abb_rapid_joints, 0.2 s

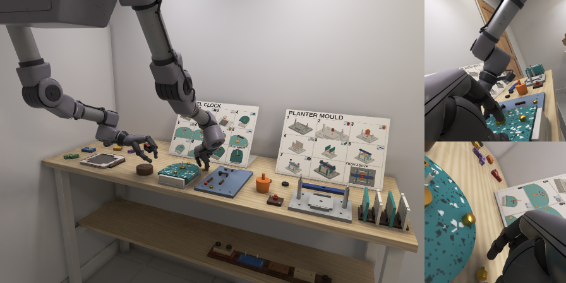R joints 25 0 38 57 -35 -101, 554 -165 26, 32 -1 -95, 54 82 17, 19, tips 15 21 124, 22 67 125, 5 43 74, -11 40 65, -27 38 59. L joints 3 -6 66 76 -68 -90, 380 -18 95, 1 -65 -76, -43 68 -59, 6, tips 15 -32 124, 22 -61 125, 5 -44 74, -11 -40 66, -27 -38 59. Torso joints 790. Base. Camera -583 -695 511, 88 38 -28, 40 -92 2
T_ROB_R: MoveAbsJ [24.8,0.1,37.7,57.4,-35.3,-101.1], vmax, fine, tool0;
T_ROB_R: g_MoveTo 19.3;
T_ROB_R: Set_thumb [15.2,20.9,124.4];
T_ROB_R: Set_index [22.2,66.7,125.5];
T_ROB_R: Set_middle [5.0,43.5,73.6];
T_ROB_R: Set_ring [-11.3,39.9,65.3];
T_ROB_R: Set_little [-27.1,37.6,59.0];
T_ROB_L: MoveAbsJ [3.2,-5.6,66.3,75.8,-68.0,-89.9], vmax, fine, tool0;
T_ROB_L: g_MoveTo 5.7;
T_ROB_L: Set_thumb [14.9,-31.6,124.3];
T_ROB_L: Set_index [21.7,-60.9,125.0];
T_ROB_L: Set_middle [5.0,-43.7,73.9];
T_ROB_L: Set_ring [-11.3,-40.5,65.9];
T_ROB_L: Set_little [-27.1,-38.1,59.2];
Set_torso [790.0];
Set_base [0.0,0.0,0.0];

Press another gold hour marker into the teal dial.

T_ROB_R: MoveAbsJ [21.6,-0.4,45.2,52.3,-37.4,-95.0], vmax, fine, tool0;
T_ROB_R: g_MoveTo 15.5;
T_ROB_R: Set_thumb [15.2,25.9,124.4];
T_ROB_R: Set_index [22.5,66.8,125.5];
T_ROB_R: Set_middle [5.0,43.6,73.5];
T_ROB_R: Set_ring [-11.3,39.8,65.9];
T_ROB_R: Set_little [-27.3,37.6,59.0];
T_ROB_L: g_MoveTo 5.3;
T_ROB_L: Set_thumb [14.9,-31.9,124.2];
T_ROB_L: Set_index [21.8,-60.9,125.0];
T_ROB_L: Set_middle [5.0,-43.8,73.8];
T_ROB_L: Set_ring [-11.4,-40.5,66.0];
T_ROB_L: Set_little [-27.2,-38.0,58.4];
